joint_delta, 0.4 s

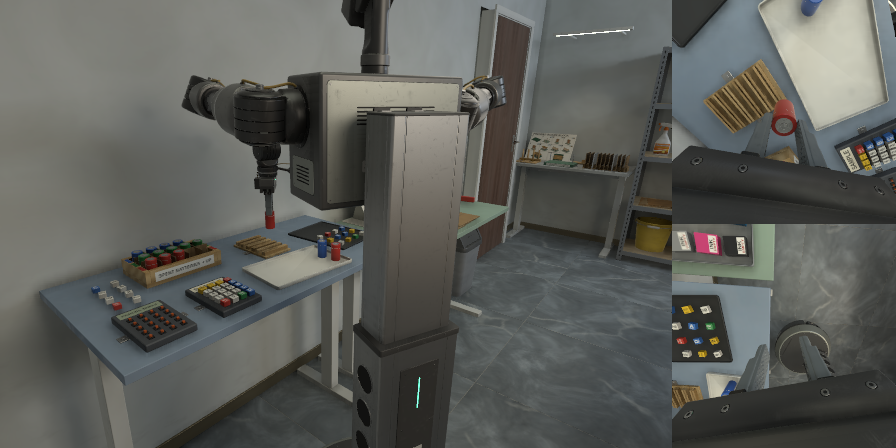R joints 111 62 -120 125 -75 1 22, 403 -400 219, 0 1 -100, -78 -63 0, 42. L joints 97 11 -113 90 -68 7 56, 540 101 176, 0 0 -100, -92 39 0, 32. Torso joints 871. Base. Camera -767 511 545, 85 -43 -30, -45 -89 1

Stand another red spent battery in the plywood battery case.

R500500500500500499500500 L519634463546517494406488 B500500500
